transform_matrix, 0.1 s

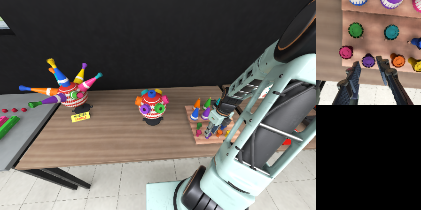R 346 -207 60, 0 0 -100, 35 -94 0, 40. Base. Camera 1 129 661, 70 -5 -71, -7 -100 0
matrix: 0.937 0.348 0.003 0.346 0.348 -0.937 0.003 -0.207 0.004 -0.002 -1.000 0.060; gripper: 0.040
base: 0.000 0.000 0.000

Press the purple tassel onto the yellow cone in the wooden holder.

matrix: 0.938 0.347 0.005 0.346 0.347 -0.938 0.002 -0.207 0.005 0.000 -1.000 0.046
